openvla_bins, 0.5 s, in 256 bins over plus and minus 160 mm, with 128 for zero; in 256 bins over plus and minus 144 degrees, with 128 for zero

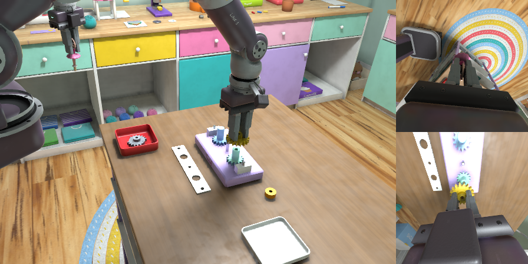R 101 2 854, -3 85 53, 87 -23 42, 21. L -400 -266 1096, -2 84 54, 61 -42 67, 14. Base. Camera 594, 3 -84 -54

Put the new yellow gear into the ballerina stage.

117 121 173 128 127 128 1 128 128 128 128 128 128 23 128 128 128
